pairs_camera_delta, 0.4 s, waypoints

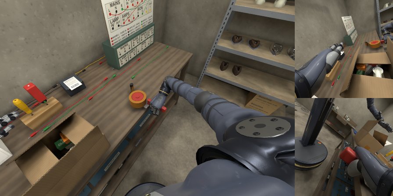R 57 109 808, -17 81 56, -52 40 -75, 0, tips 12 56 103, 20 35 74, 5 35 73, -8 28 72, -15 23 78. L -444 158 437, 31 25 92, -1 96 -26, 30, tips 55 -104 74, 27 -144 97, 4 -153 102, -17 -145 97, -40 -123 85. Base. Head -31 50. Camera 686, 0 -64 -77

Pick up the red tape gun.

R: position x=+0 y=-98 z=-119 rotation rx=+0.7 ry=-0.6 rz=+0.6 thumb thumb_x=+6 thumb_y=+23 thumb_z=-18 index index_x=+0 index_y=+1 index_z=-4 middle middle_x=+0 middle_y=-1 middle_z=-3 ring ring_x=-2 ring_y=+0 ring_z=-6 little little_x=+7 little_y=-1 little_z=-6 | L: position x=+1 y=+0 z=-1 rotation rx=+0.1 ry=-0.1 rz=+0.0 grip=+1 thumb thumb_x=+1 thumb_y=-1 thumb_z=+0 index index_x=+0 index_y=+0 index_z=+0 middle middle_x=+0 middle_y=+1 middle_z=+1 ring ring_x=+0 ring_y=+0 ring_z=+0 little little_x=+0 little_y=+0 little_z=+0 | base forward=+0 left=+0 turn_left=+0.0 | head pan=+0.1 tilt=+0.0
